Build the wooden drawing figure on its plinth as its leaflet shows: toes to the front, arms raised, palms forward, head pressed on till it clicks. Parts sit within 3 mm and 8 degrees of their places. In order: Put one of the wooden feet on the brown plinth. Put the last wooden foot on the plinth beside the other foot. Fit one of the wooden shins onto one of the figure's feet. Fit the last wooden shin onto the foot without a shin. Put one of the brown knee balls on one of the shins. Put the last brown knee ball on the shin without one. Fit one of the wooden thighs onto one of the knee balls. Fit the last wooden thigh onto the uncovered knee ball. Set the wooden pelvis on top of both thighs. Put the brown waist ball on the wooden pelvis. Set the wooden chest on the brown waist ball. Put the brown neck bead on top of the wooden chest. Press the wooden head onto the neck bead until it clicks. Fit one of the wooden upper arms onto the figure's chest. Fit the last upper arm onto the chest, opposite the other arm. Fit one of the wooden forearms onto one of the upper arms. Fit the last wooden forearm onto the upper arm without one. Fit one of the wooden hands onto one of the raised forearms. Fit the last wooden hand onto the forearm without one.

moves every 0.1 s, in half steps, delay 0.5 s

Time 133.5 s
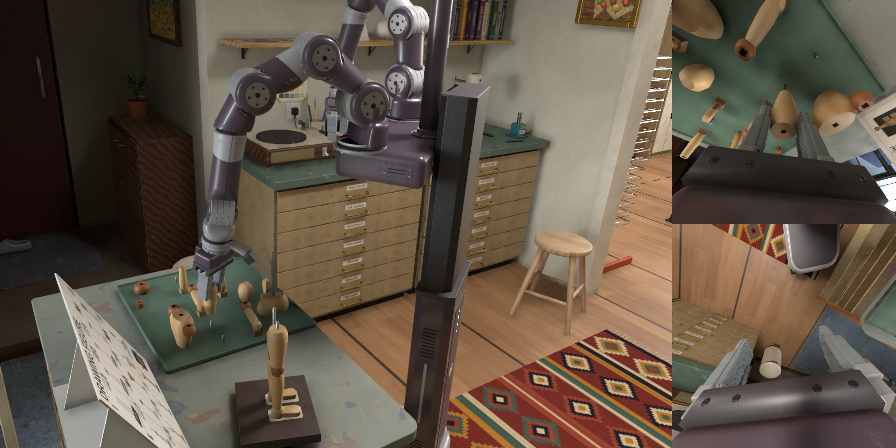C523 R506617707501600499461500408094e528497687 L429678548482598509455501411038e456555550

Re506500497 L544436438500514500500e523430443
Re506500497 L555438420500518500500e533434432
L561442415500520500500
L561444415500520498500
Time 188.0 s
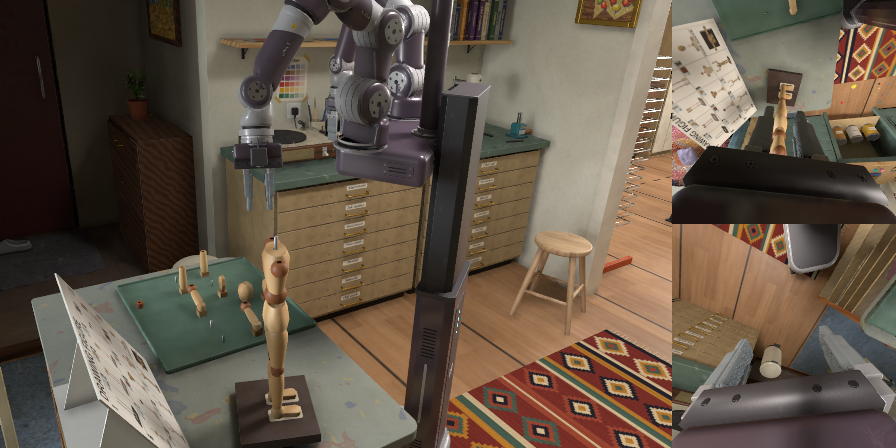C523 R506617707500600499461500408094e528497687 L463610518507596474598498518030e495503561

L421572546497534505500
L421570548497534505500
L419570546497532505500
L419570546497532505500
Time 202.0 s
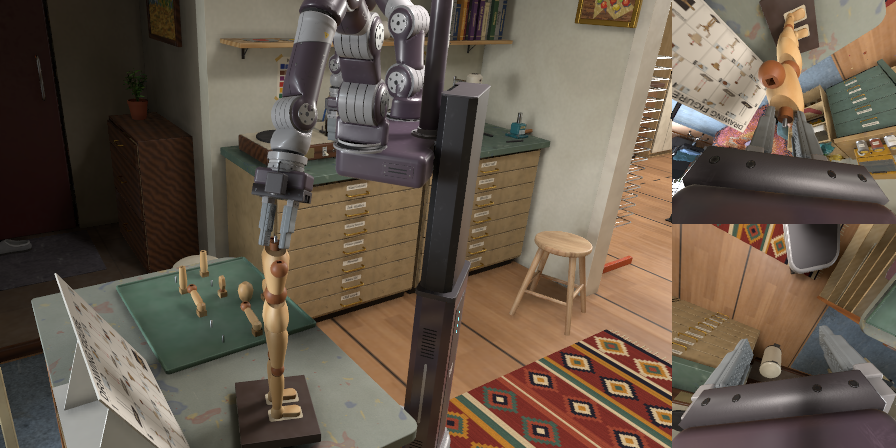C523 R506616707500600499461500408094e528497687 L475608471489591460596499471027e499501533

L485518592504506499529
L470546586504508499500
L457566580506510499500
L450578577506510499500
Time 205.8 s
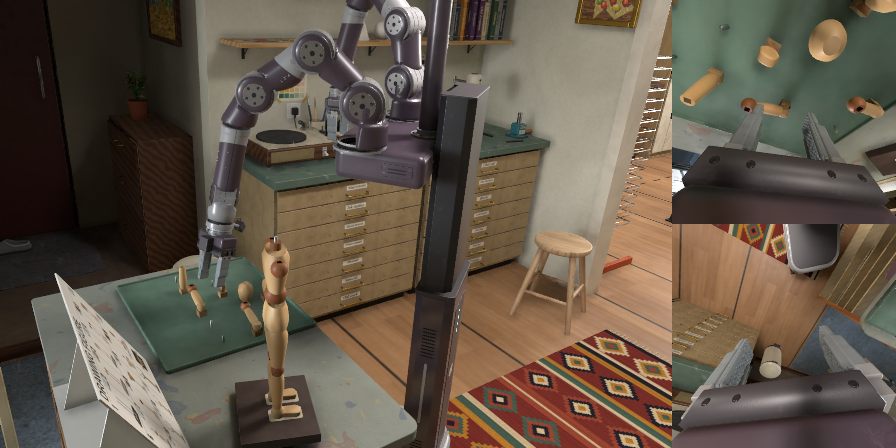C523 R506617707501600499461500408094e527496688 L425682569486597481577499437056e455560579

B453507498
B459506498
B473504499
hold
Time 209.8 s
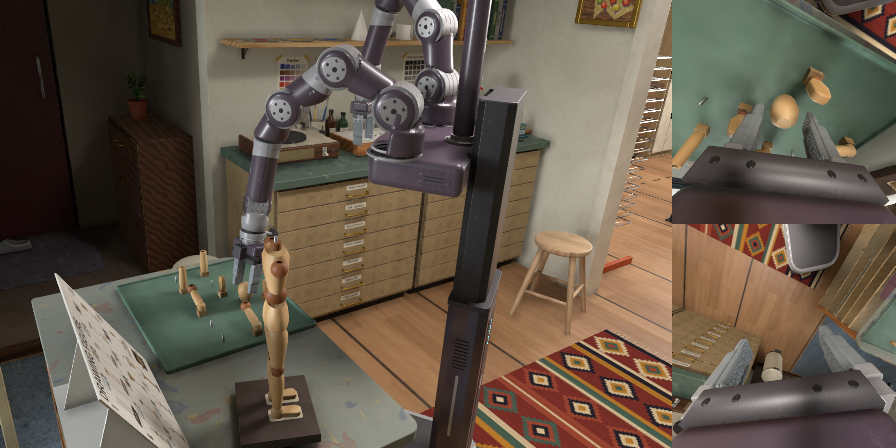C523 R526617695500600499461499408094e548496676 L445693580487598485571499430056e473569583

L502502500500500500473
hold
hold
hold
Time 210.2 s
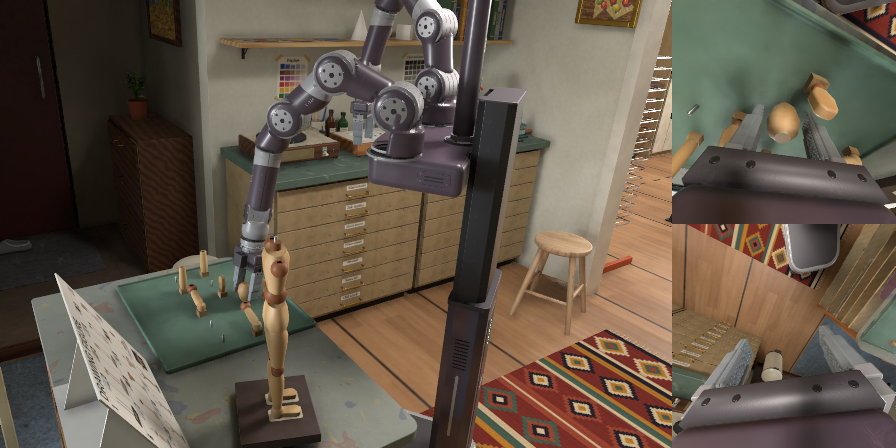C523 R526617695500600499461500408094e548496676 L446697580486598485571499430056e474575583

L502500498
L502494498
L502484500
L502472500
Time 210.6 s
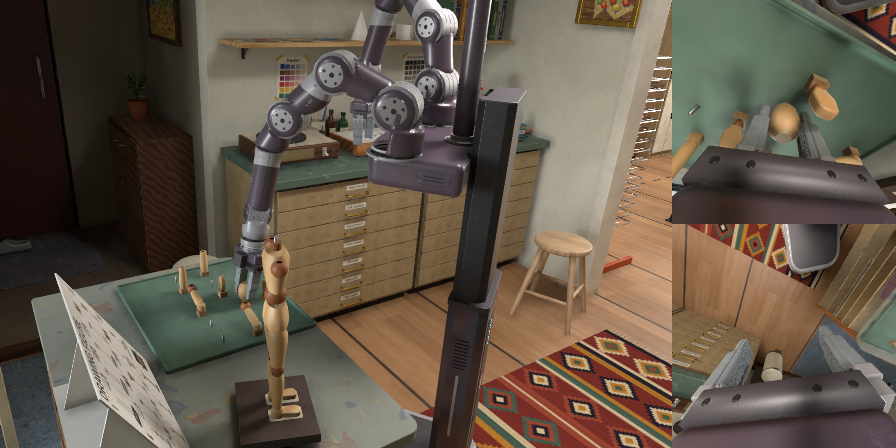C523 R526617695501600499461499408094e548496676 L446697580486598485571499430039e474575583

L502464500
L502464500
L502468500
L502480498
L502492498
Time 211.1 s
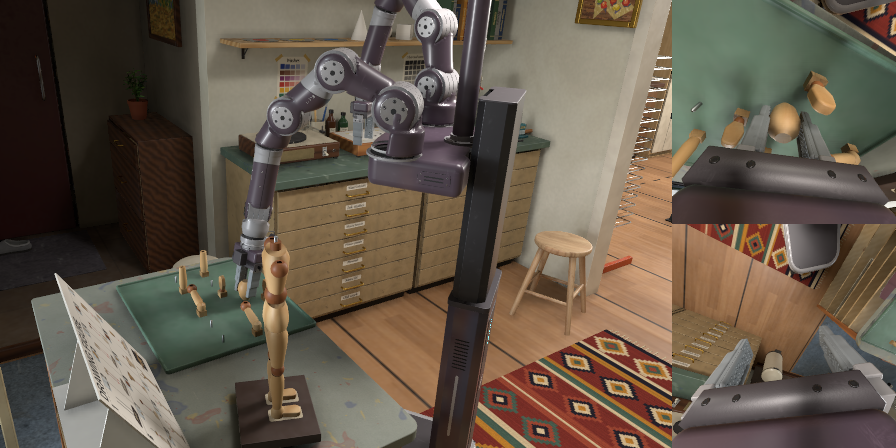C523 R526617695501600499461500408094e548496676 L446695580486598485571499430039e474573583

hold
L502500500
hold
hold
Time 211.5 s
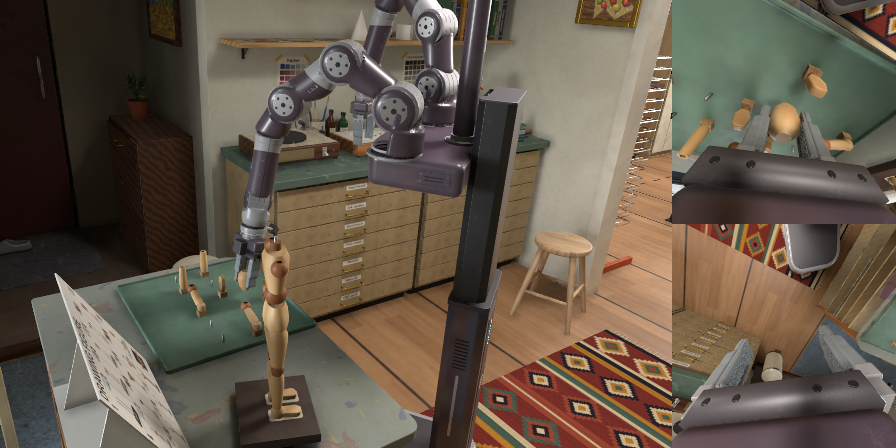C523 R526617695501600499461500408094e548496676 L446688580486598485571500430039e474566583

L502476498
Re504498497 L503450491e495444495
L504428473500496500500
L506418450500492500500
L505414434500492500500
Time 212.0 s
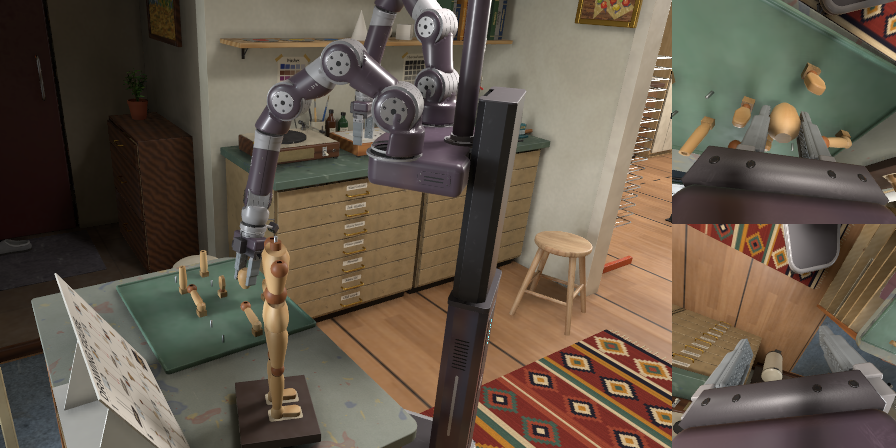C523 R526617695501600499461500408094e548496676 L446687580486598485571499430039e474565583

L506414428500492498500
L506416426498490498500
L508416426498490498500
L508418426498490498500
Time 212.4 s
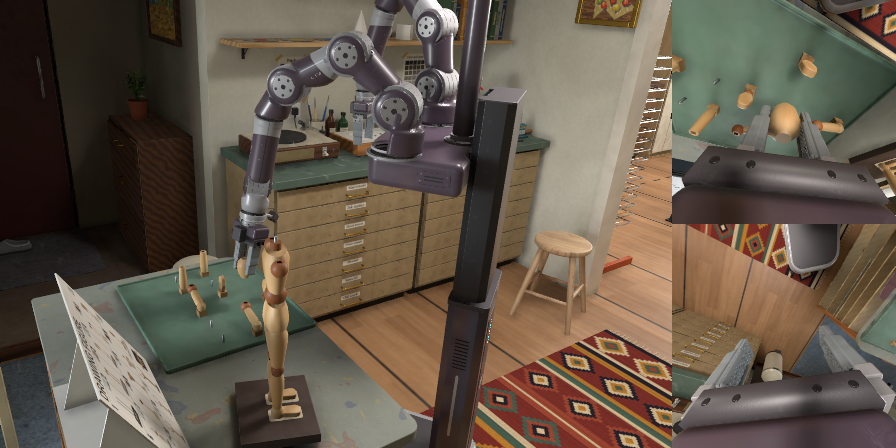C523 R526617695501600499461499408094e548496676 L446678578486598485572500430039e474555581

L509418423500490498500
L513420423500490498500
L515420420498490500500
L515422420498490500500
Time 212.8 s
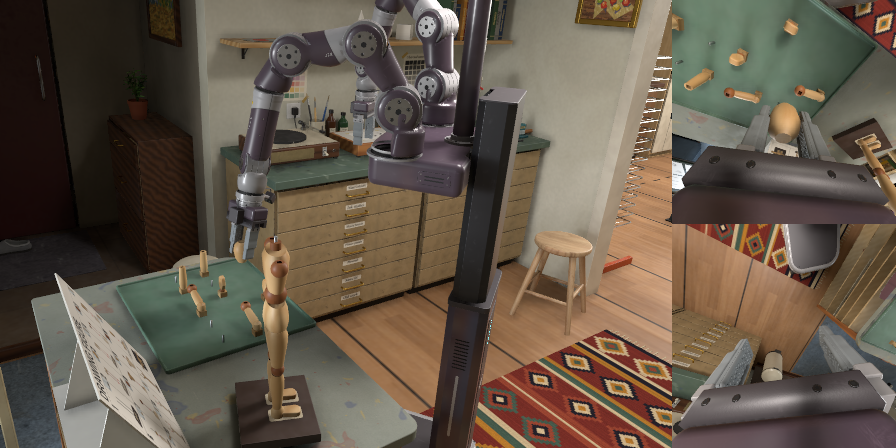C523 R526617695501600499461499408094e548496676 L446657562487598485576500435039e476537571

L517424418498488498500
L520426415500488498500
L524430415500488498500
L526432412498490498500
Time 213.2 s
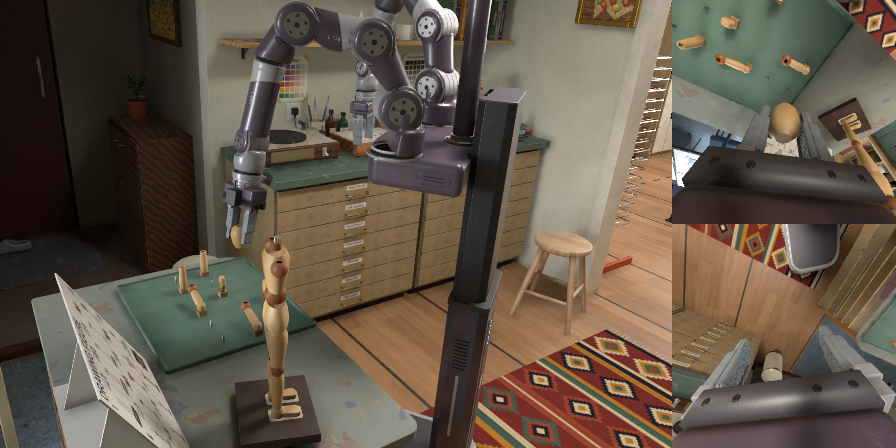C523 R526617695501600499461499408094e548496676 L448642549488598484580500440039e479521560

L528434412498490498500
L531438409500488498500
L535440409500488500500
L539446406498488500500
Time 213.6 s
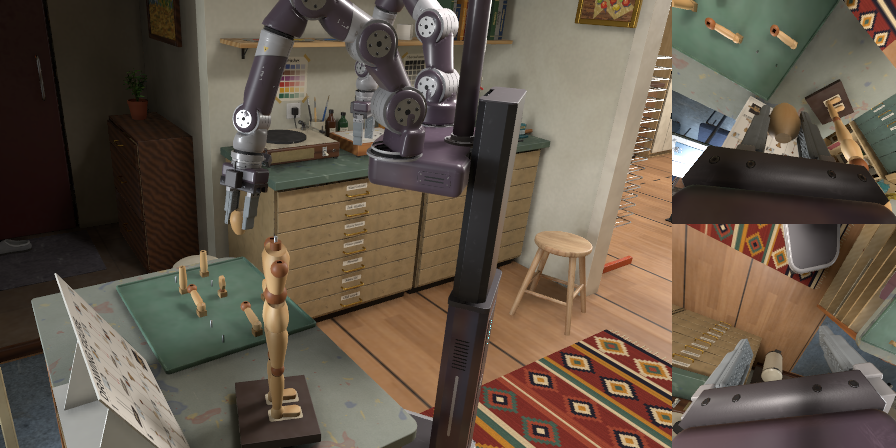C523 R526617695501600499461499408094e548496676 L451624530489598484585500447039e485507550

L543450406498488498500
L545452405498486498500
L547454405498486498500
L551460406498488498500
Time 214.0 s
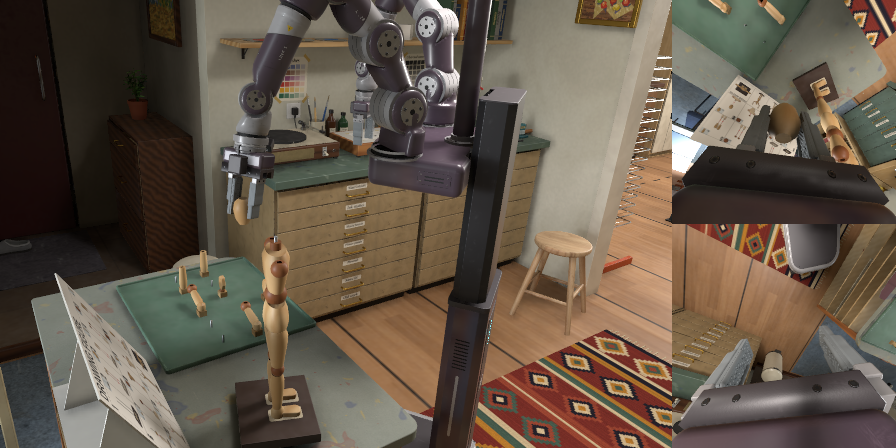C523 R526617695501600499461499408094e548496676 L456610512491598483589500454039e496499543

L552466410500488498500
L547476421500488500500
L540488434498490500500
L526502459
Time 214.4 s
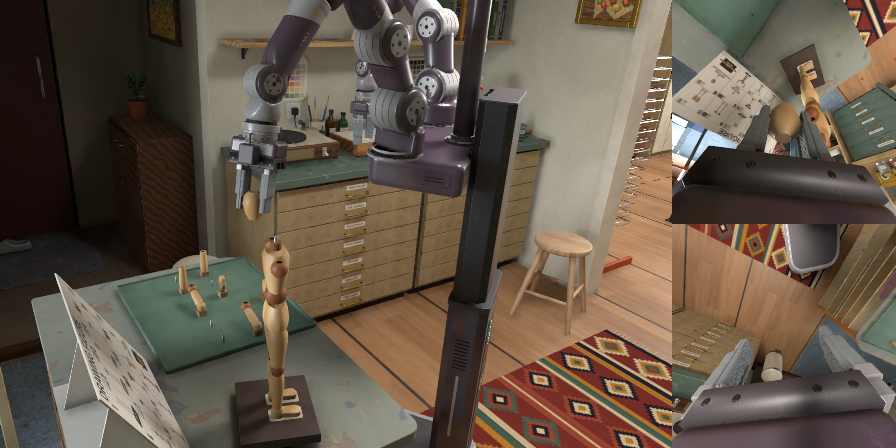C523 R526617695500600499461499408094e548496676 L465600493492598482592500462039e505495537

L513512484498498498500
L504514497
L502510500
L502506500
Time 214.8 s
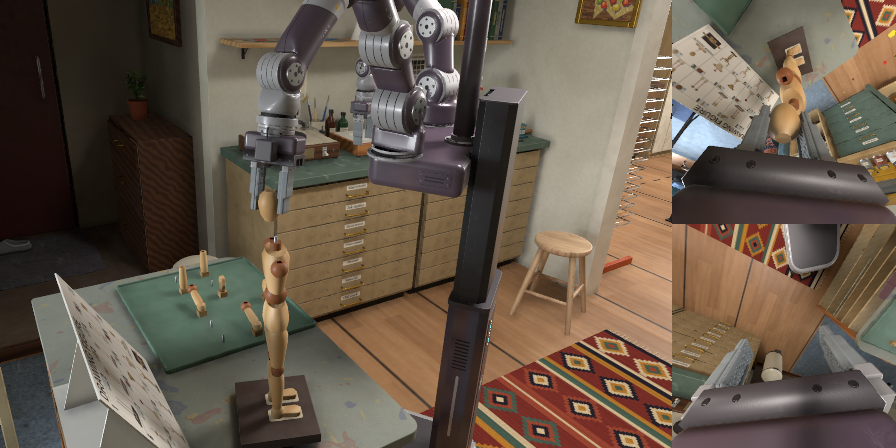C523 R526616695500600499461499408094e548496676 L474594476494598482595500469039e510495531

hold
L502502502
hold
hold
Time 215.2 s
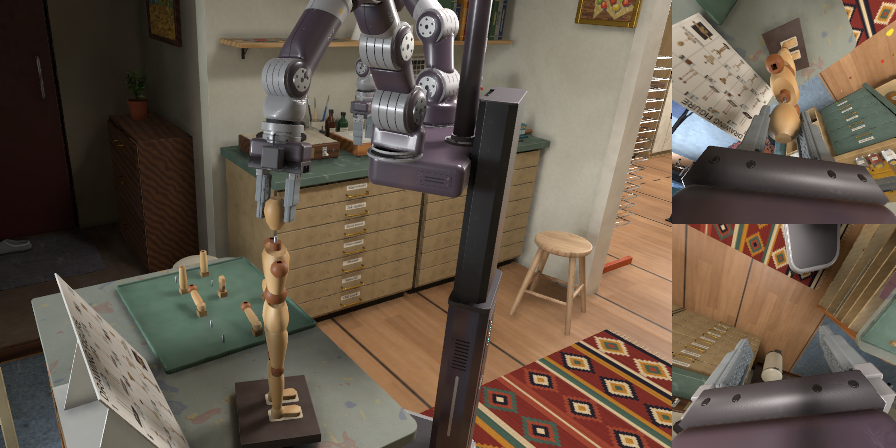C523 R526616695500600499461500408094e548496676 L476596472495598481596499471039e511497528

hold
hold
hold
hold
L505500503
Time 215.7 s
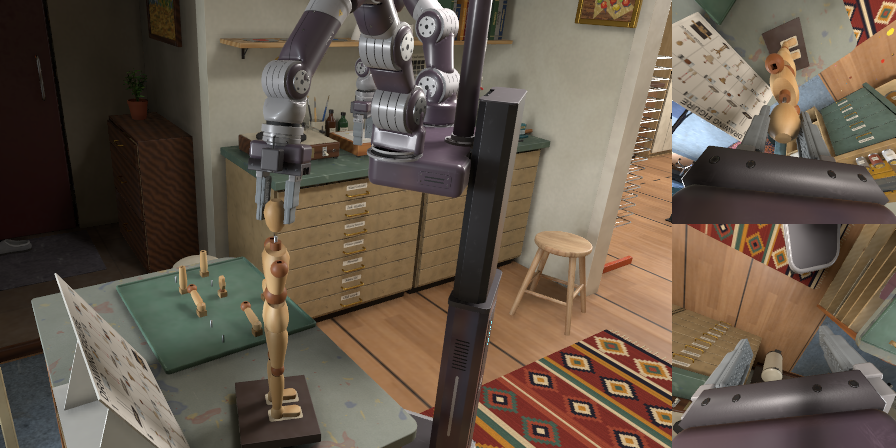C523 R526616695500600499461500408094e548496676 L476596472495598481596499471039e511497527

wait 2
L500500502500498500500
hold
L502502502
L502506502
L500510502
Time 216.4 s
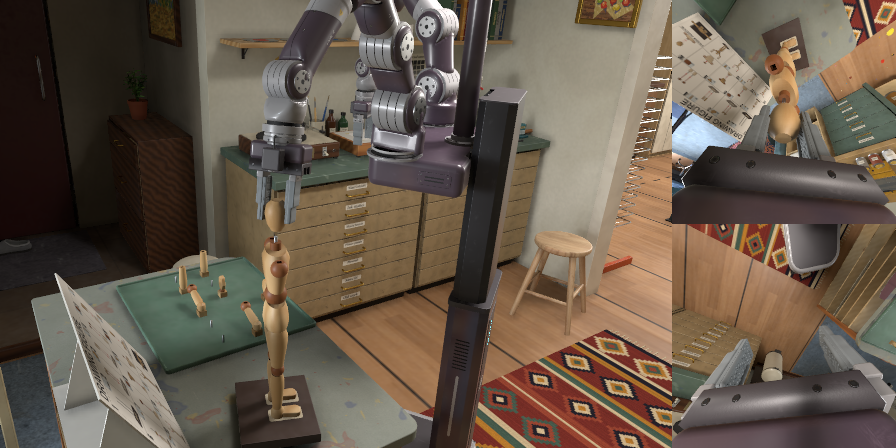C523 R526616695500600499461500408094e548496676 L477596472495598481596499471039e511497528

L500512502
L500512502
L500514502
L500514502
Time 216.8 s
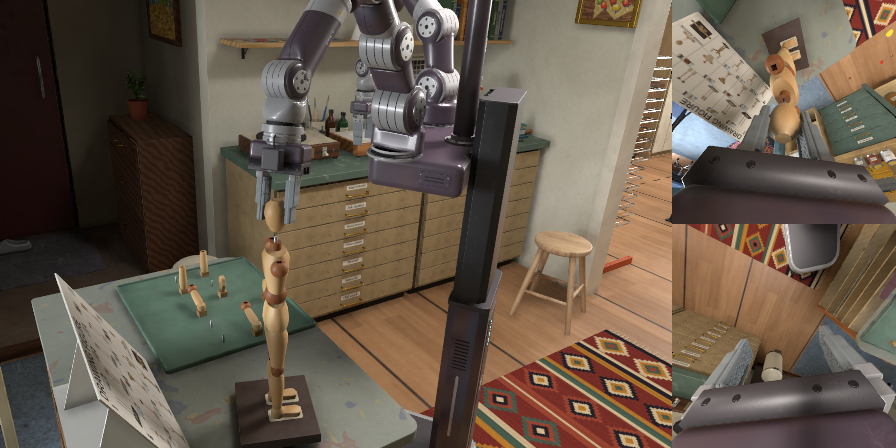C523 R526616695501600499461500408094e548496676 L476596472495598481596499471039e511497528

L502512502
L502512502
L502516502
L502518502
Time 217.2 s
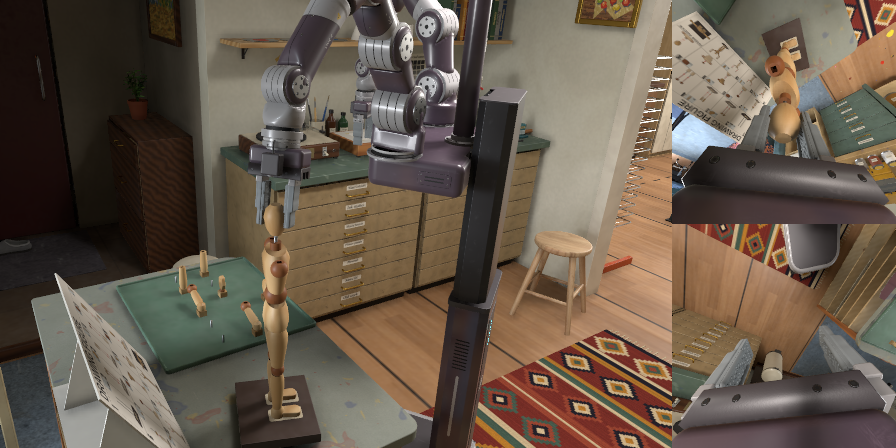C523 R526616695500600499461500408094e548496676 L476598472495598481596499471039e510498527

L502520502
L502522502
L500516500
L500508502
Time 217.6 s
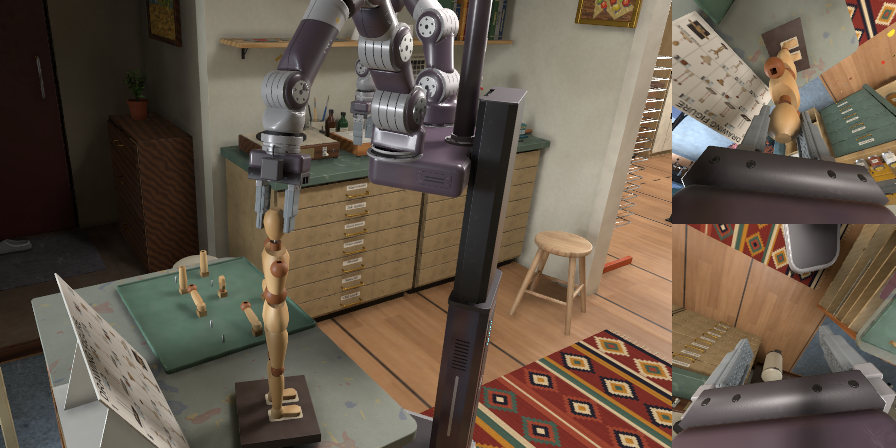C523 R526616695500600499461500408094e548496676 L476600472495598481596499471039e509499526

L500504502
L502498502
hold
hold
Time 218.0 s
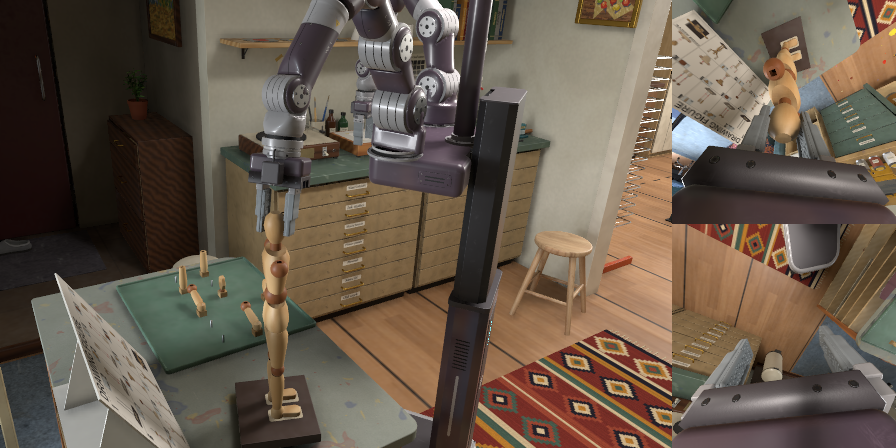C523 R527617695500600499461499408094e548496676 L476602472495598480596500471039e509500525

hold
L502500502
L502502502500502500510
hold
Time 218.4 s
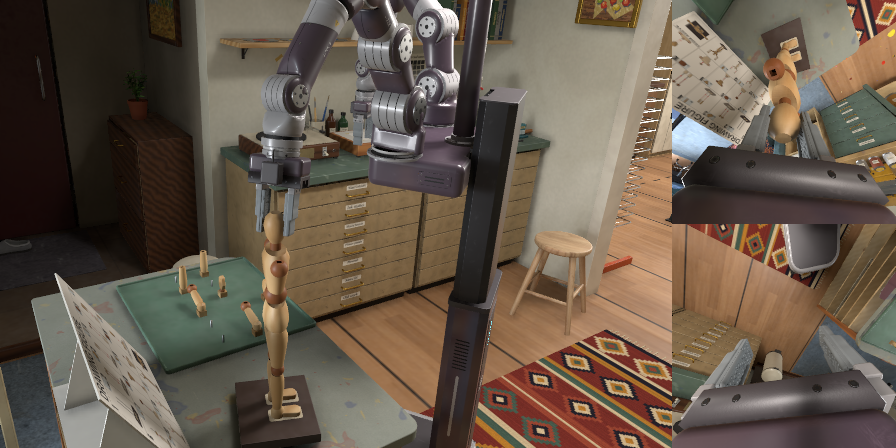C523 R526616695500600499461500408094e548496676 L476602472495598481596499471039e509500525

L502502502500500500500
hold
hold
hold
L508496525
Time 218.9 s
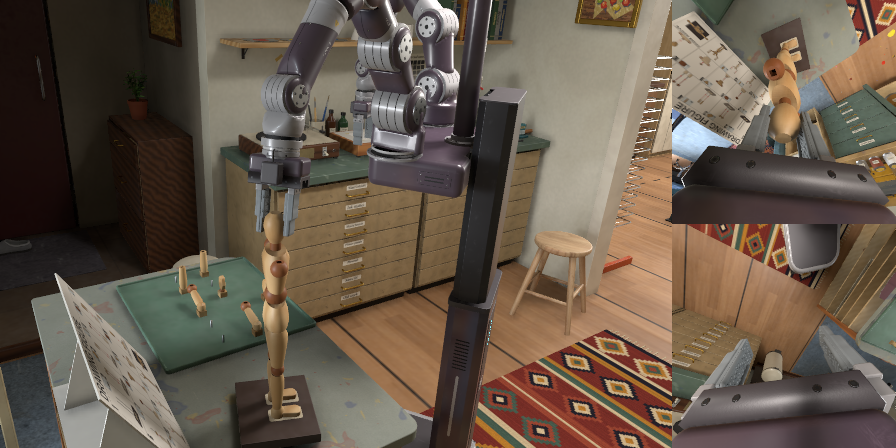C523 R526616695500600499461500408094e548496676 L476602472495598481596499471044e509500525

L514492548500502500500
L511486567500510502500
L504484572502518502500
L495486564504528499500
L484490551506534499487
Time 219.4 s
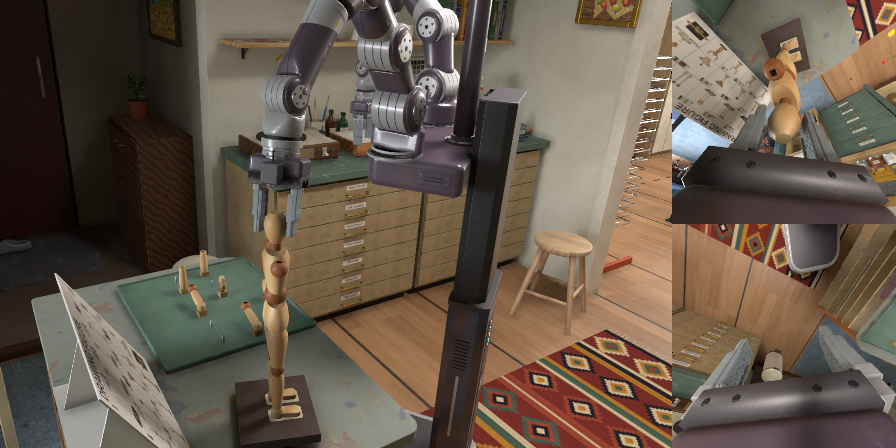C523 R526616695501600499461500408094e548496676 L476602472495598481596499471049e509500525

L477494542506538499500
L476496537506540501500
L476498539506540501500
L478498540506538501500
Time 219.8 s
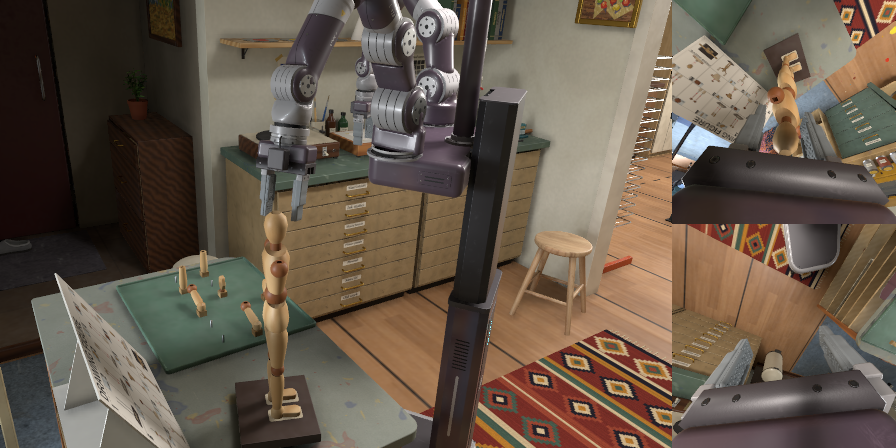C523 R527617695500600499461500408094e548496676 L478599485493598482593500462049e512494533

L480502540504538499500
L480506540504540499500
L482510540504540499500
L484514539506538499500
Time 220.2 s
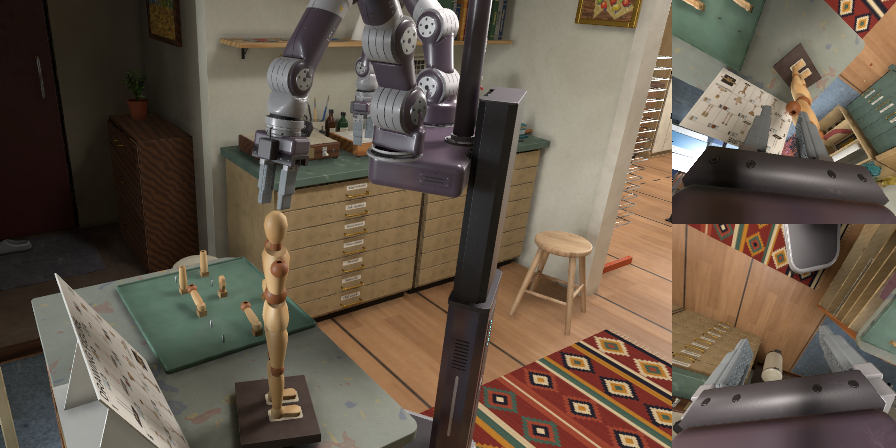C523 R526616695501600499461500408094e548496676 L473597494489599488579502439036e512492537

L485520541506538499500
L485524541504538499500
L487530541504540499500
L489536540504540497500
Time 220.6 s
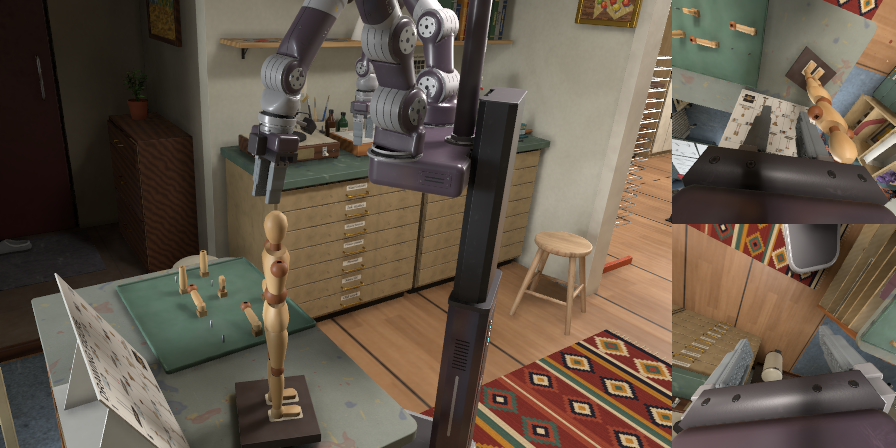C523 R526616695500600499461500408094e548496676 L468598502487599494559503419036e511492539

L490542538504538497500
L490546538504538497500
L492554538504538497500
L492558538502538498500
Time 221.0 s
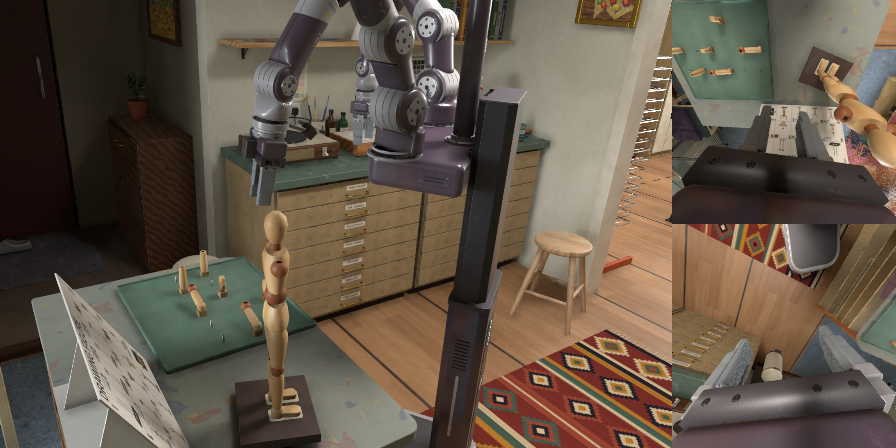C523 R526616695500600499461500408094e548496676 L465602510487599501534505406036e508493540

L494566538502538498500
Re504498497 L494570538502538498500e445538489
L496576535502538498500
L495580533502538498500
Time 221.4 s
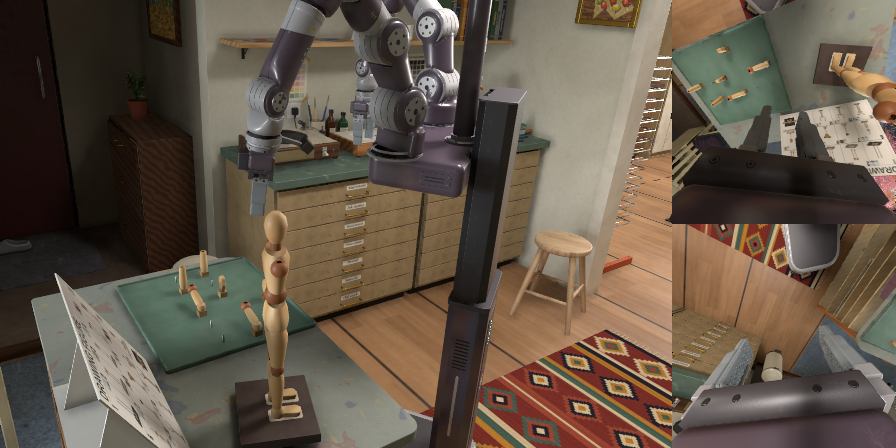C523 R526616695500600499461500408094e548496676 L462611518491599507506508400036e502497539

L498586535501538496500
L498590535499538496500
L497594533500540498500
L497596531500540498500
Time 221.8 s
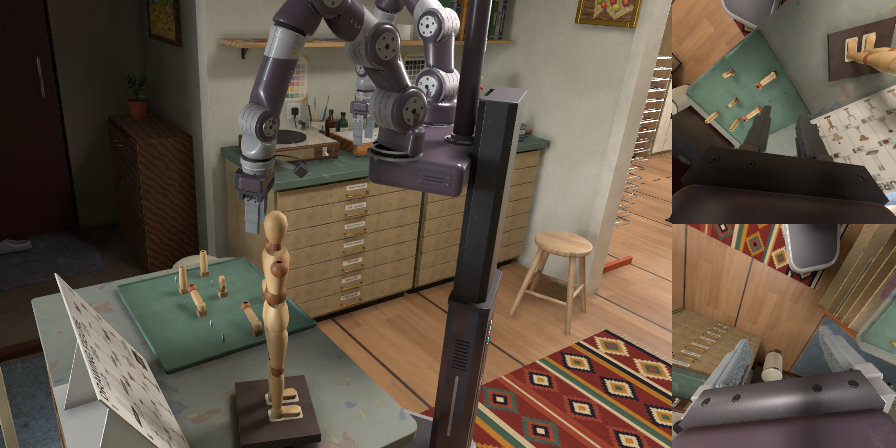C523 R526616695500600499461500408094e548496676 L461624526496599510479509403036e491505537

L497598531500538498500
L497602531499538496500
L499604529499538496500
L496602527500536498500
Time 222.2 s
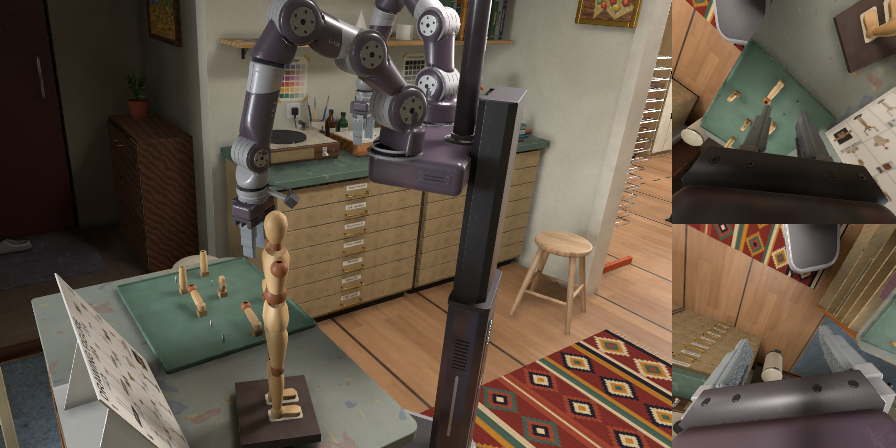C523 R526617695500600499461500408094e548496676 L460643533503599511453511413036e479518536

Re504498497 L498592523500528500500e468584518
L499578516500522500500
L499552508498512500500
L498530502
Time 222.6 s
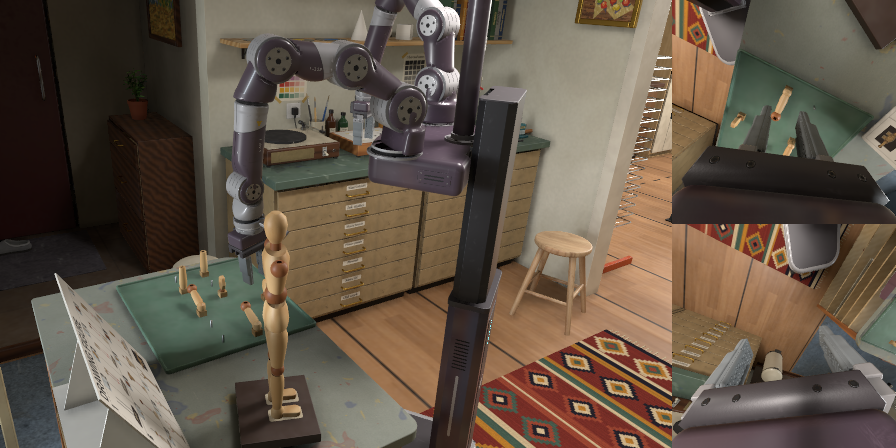C523 R526616695500600499461500408094e548496676 L459661539508599510433513427036e468536538

L500516500500500502500
L502510500
L502506500
L502504502
